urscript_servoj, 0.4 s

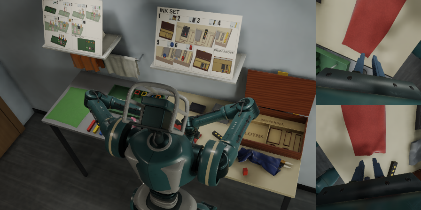R joints 93 13 -116 121 65 -72 29, 331 -13 71, 24 1 -97, 97 -8 24, 25. L joints 86 58 -113 136 55 -72 1, 337 200 71, 23 0 -97, -97 -10 -23, 22. Torso joints 430. Base. Camera -568 -419 1512, 56 36 -75, 39 -91 -15
servoj([1.6256, 0.2249, -2.0167, 2.1164, 1.1429, -1.2580, 0.5083]) # right
rq_move(198) # right
servoj([1.4960, 1.0122, -1.9652, 2.3781, 0.9586, -1.2603, 0.0261]) # left
rq_move(203) # left
set_torso([0.430])
set_base([0.000, 0.000, 0.0000])

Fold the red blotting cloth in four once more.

servoj([1.6332, 0.2252, -2.0188, 2.1060, 1.1638, -1.2457, 0.5460]) # right
rq_move(197) # right
servoj([1.5038, 1.0306, -1.9576, 2.3833, 0.9747, -1.2602, 0.0335]) # left
set_torso([0.429])
